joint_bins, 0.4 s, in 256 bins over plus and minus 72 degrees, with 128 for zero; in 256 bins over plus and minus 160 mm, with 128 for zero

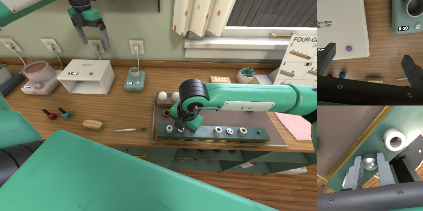R joints 86 17 -89 126 -94 92 130, 367 8 918, 1 0 -100, -37 -93 0, 23. L joints 127 66 -111 93 105 -102 26, 556 468 1119, 0 0 -100, 0 -100 0, 110. Torso joints 583. Base. Camera 126 26 1367, 58 20 -79, 32 -95 0

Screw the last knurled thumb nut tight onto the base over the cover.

128 128 128 128 128 128 137 1 128 128 128 128 128 128 128 255 128 128 128 128
